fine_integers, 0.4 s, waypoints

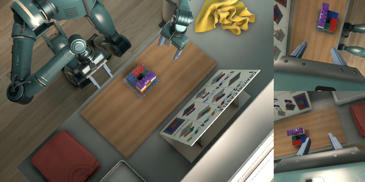R 437 -154 196, 62 2 -78, 3 -100 0, 60. L 515 146 176, 2 -33 -94, -100 -5 -1, 80. Base. Camera 951 -405 1711, -24 20 -95, 68 74 -2
43746,-15390,19594,-29559,-499,-10279,6037,51516,14556,17641,20883,-19977,3621,8033,0,0,0

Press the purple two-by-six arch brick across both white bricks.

done
